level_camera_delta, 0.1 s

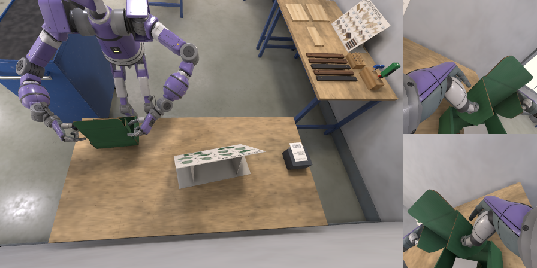R -523 859 410, 93 34 13, 14 0 -99, 29, tips 15 15 124, 15 76 126, 7 43 75, -10 41 66. L -303 860 440, -93 34 -13, -14 0 99, 29, tips 15 -14 124, 15 -73 125, 6 -43 75, -10 -40 66. Base. Camera 1039, 7 89 45, 100 -8 0

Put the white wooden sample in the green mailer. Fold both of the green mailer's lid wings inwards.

R511500497500500500494t500504500i500494500m500500500r500500500 L490500494500500500493t500496500i500504500m500500499r500499500 B500500500
